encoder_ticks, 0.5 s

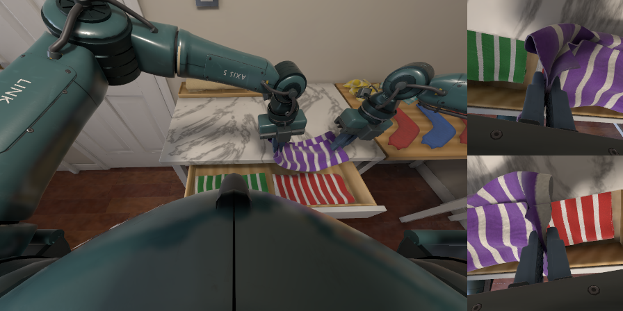R joints 102 72 -109 111 -82 77 -144, 406 -319 926, -1 15 -99, 3 -99 -15, 7. L joints 102 -5 -108 83 -74 65 -94, 398 -134 927, -1 -14 -99, 3 -99 14, 5. Torso joints 383. Base. Head 0 54. Camera 102 0 1300, 58 0 -81, 0 -100 0
3211,2869,806,3315,1112,2921,404,7,3208,1989,822,2996,1206,2787,976,5,383,0,0,2048,2049,2667

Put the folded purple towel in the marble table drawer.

3213,2993,797,3356,1082,2944,329,5,3200,1887,827,2957,1199,2785,1044,4,382,0,0,2048,2049,2667
